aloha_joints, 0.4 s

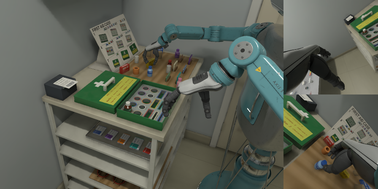R joints 65 57 -55 90 47 -70 47, 596 -394 104, 0 0 -100, 96 -29 0, 34, tips 15 22 124, 21 71 125, 4 71 125. L joints 88 75 -51 127 77 -91 48, 441 321 293, 0 0 -100, -100 0 0, 96, tips 15 12 123, 21 -106 124, 4 -106 125. Torso joints 295. Base. Camera 526 837 680, 8 -83 -55, -99 -12 4
[1.538, 1.302, -0.893, 2.218, 1.344, -1.595, 0.844, 1.00, 0.015, 0.012, 0.123, 0.021, -0.106, 0.124, 0.004, -0.106, 0.125, 1.137, 0.996, -0.968, 1.576, 0.814, -1.216, 0.828, 0.35, 0.015, 0.022, 0.124, 0.021, 0.071, 0.125, 0.004, 0.071, 0.125, 0.295, 0.000, 0.000, 0.000]

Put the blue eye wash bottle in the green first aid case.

[1.538, 1.302, -0.893, 2.219, 1.344, -1.595, 0.844, 1.00, 0.015, 0.012, 0.123, 0.021, -0.106, 0.124, 0.004, -0.106, 0.125, 1.106, 0.979, -0.979, 1.553, 0.784, -1.184, 0.838, 0.35, 0.015, 0.022, 0.124, 0.021, 0.071, 0.125, 0.004, 0.071, 0.125, 0.294, 0.000, 0.000, 0.000]
